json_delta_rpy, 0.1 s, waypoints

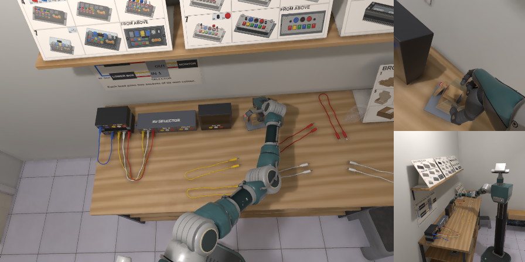R 70 -814 80, 5 5 -100, 57 -82 -2, 40, tips 15 8 117, 16 80 114, 6 45 63, -10 43 56, -22 41 51. Base. Camera -33 -163 1276, 25 -34 -91, -90 -42 -10

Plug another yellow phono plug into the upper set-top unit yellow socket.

{"arm": {"position": {"x": 0.0, "y": 0.8, "z": 0.0}, "rotation": {"roll": -0.1, "pitch": 0.2, "yaw": 0.0}, "grip": 0.27, "thumb": {"thumb_x": 0.5, "thumb_y": 6.0, "thumb_z": 0.0}, "index": {"index_x": 0.3, "index_y": -4.5, "index_z": -0.5}, "middle": {"middle_x": 0.0, "middle_y": 0.1, "middle_z": 0.0}, "ring": {"ring_x": -0.2, "ring_y": -0.6, "ring_z": 0.0}, "little": {"little_x": 0.7, "little_y": -0.8, "little_z": 0.7}}, "base": {"forward": 0.0, "left": -0.1, "turn_left": 0.0}}
